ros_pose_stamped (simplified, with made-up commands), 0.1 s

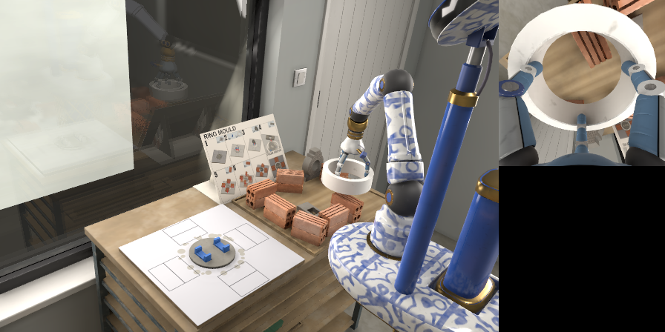R 430 -296 178, 0 -1 -100, 87 49 -1, 129, tips 0 -72 147, 63 36 148, -63 36 148. Base. Camera -380 1119 984, 61 -64 -46, -69 -72 7
pose: {position: {x: 0.4302, y: -0.2962, z: 0.1778}, orientation: {x: 0.505, y: 0.863, z: -0.006, w: 0.004}}
gripper: {position: 0.1292}
thumb: {thumb_x: 0.0000, thumb_y: -0.0719, thumb_z: 0.1473}
index: {index_x: 0.0633, index_y: 0.0364, index_z: 0.1478}
middle: {middle_x: -0.0633, middle_y: 0.0360, middle_z: 0.1478}
base: {forward: 0.0000, left: 0.0000, turn_left: 0.000}

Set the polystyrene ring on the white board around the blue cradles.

pose: {position: {x: 0.4395, y: -0.2317, z: 0.1764}, orientation: {x: 0.504, y: 0.864, z: -0.004, w: 0.000}}
gripper: {position: 0.1421}
thumb: {thumb_x: 0.0000, thumb_y: -0.0894, thumb_z: 0.1410}
index: {index_x: 0.0803, index_y: 0.0480, index_z: 0.1397}
middle: {middle_x: -0.0806, middle_y: 0.0484, middle_z: 0.1388}
